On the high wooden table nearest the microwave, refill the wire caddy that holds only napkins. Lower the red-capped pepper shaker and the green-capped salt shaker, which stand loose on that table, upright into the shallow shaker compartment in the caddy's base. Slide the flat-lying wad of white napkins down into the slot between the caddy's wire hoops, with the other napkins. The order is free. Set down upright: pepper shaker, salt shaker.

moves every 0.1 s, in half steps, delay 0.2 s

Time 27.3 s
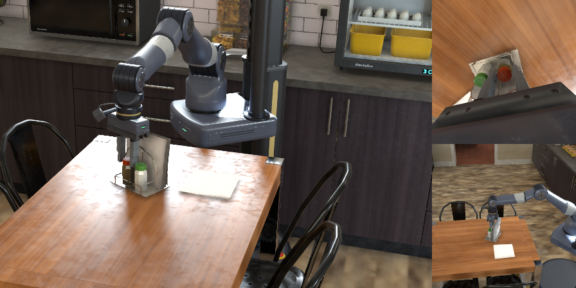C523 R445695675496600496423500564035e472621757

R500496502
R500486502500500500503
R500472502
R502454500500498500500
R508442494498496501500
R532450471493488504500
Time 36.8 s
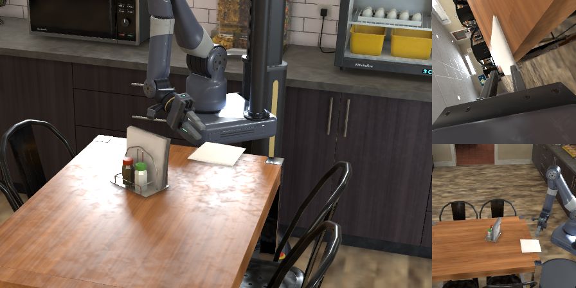C523 R493703748563536431472593523029e457596790

R506502510498502493500
hold
hold
hold
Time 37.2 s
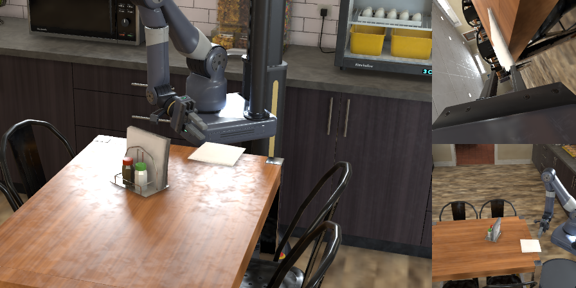C523 R494704751564528428481596522029e449604786

hold
hold
R502502500
hold
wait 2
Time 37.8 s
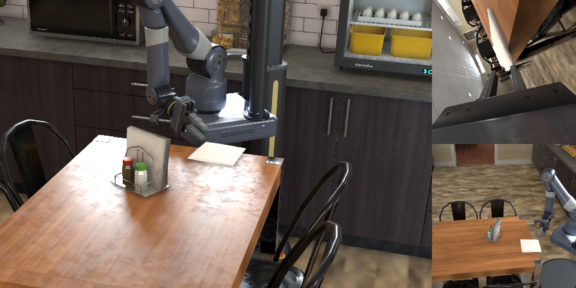C523 R495704751564529429481596522029e449604785

R500504502497500497500
R500508502493500494497
R497516503486498488500
R497522503483498486500
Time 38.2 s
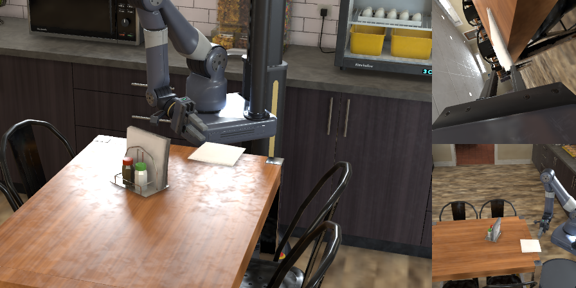C523 R494705751565526428483597519026e447607784

R500522500483500486500
R506518493486500488500
R514510485
R522504479
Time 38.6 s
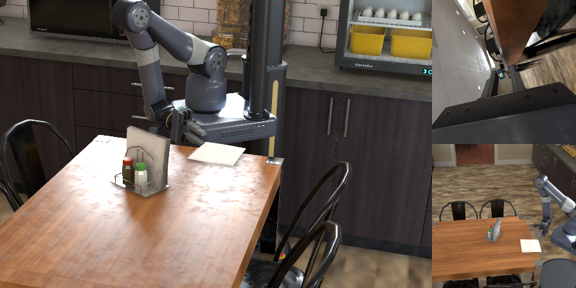C523 R494710751567512427492599509026e438620779

R524500479498500500500
R519500482
R511498490500500500500
hold
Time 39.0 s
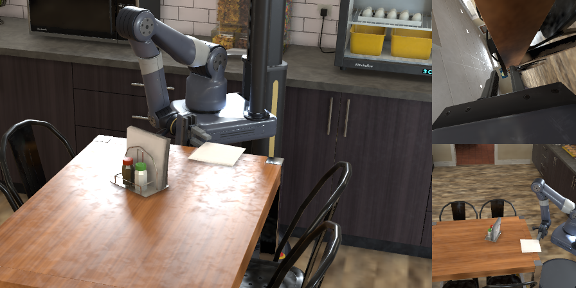C523 R499711746567508427494600506026e443625770

hold
R500498502500500500480
hold
hold
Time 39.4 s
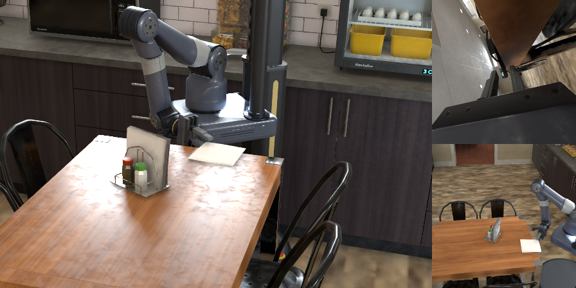C523 R500710745567509427494600507025e444625770

hold
hold
hold
hold
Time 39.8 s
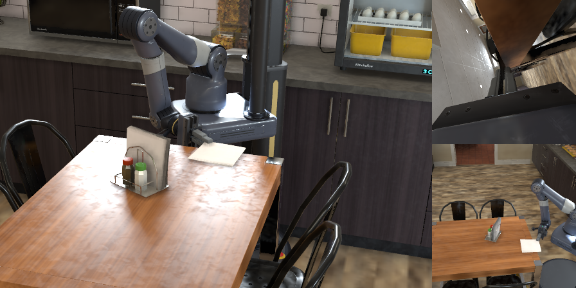C523 R500710745567509427494600507007e444625770

hold
R500486500
R499468496
R498444493
R495426488500498502500
R486412482496496507500
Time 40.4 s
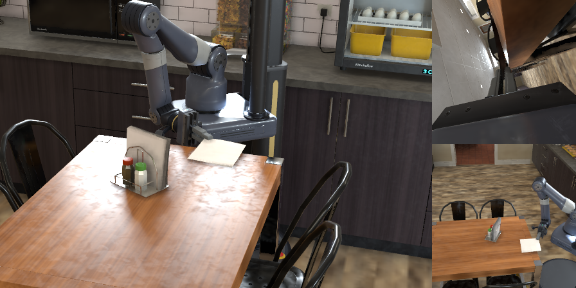C523 R499704744567509427494600507007e448616773

R479408474495492513500
R469414468493488519500
R461428464492484525500
R454442462491480529500
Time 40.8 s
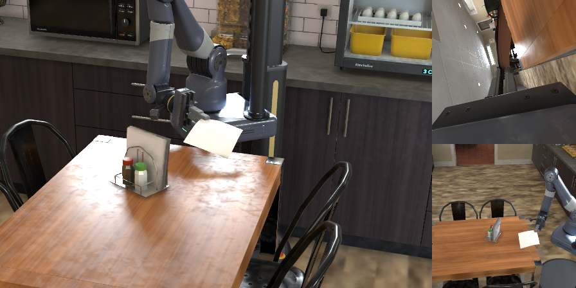C523 R495685738571513430484599503007e462594790

R454454462491480529500
R456458462491482529500
R456458462491482529500
R456458462491480529500
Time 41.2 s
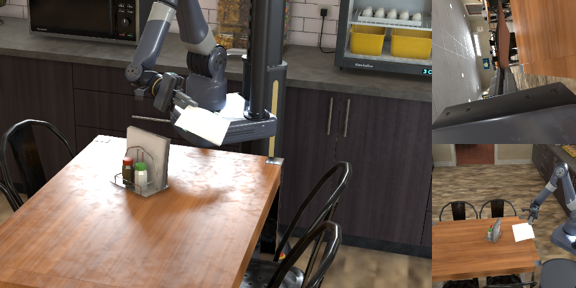C523 R486674730576525440464593493007e468587799

R455460464491480529500
R455460464491482529500
R453458464491482529500
R455462464491480529500
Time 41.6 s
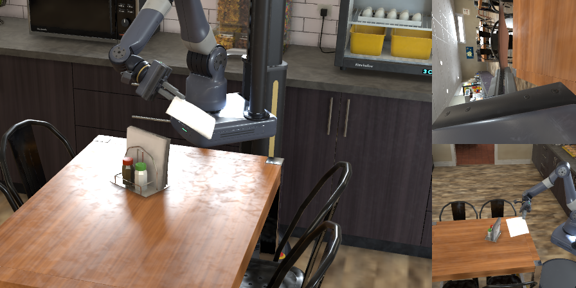C523 R476665721577539449446582480007e470586800

R455464464491480531500
R460468470491482529500
R463472473491482529500
R465476475491480529500
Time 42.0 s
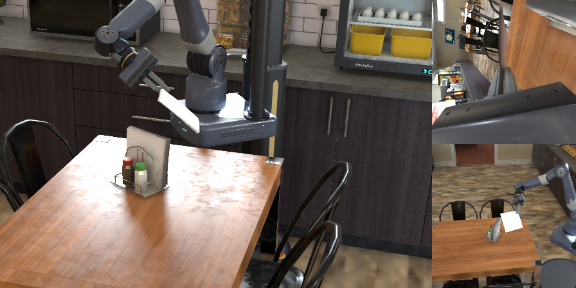C523 R466657713574552457433567467007e469587798

R468482478491480529500
R472486481491482529500
R475490484491482529500
R477494486491480529500
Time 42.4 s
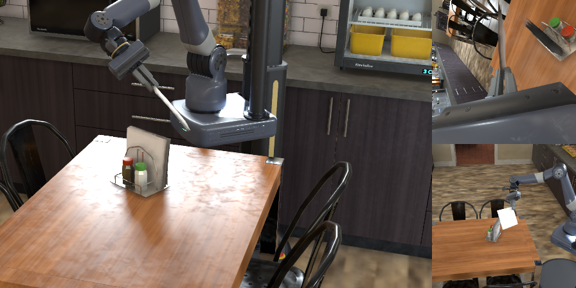C523 R459653708567565464427548452007e468589794

R479496487491480531500
R479496487491482531500
R479496487493482529500
R477496486493480529500
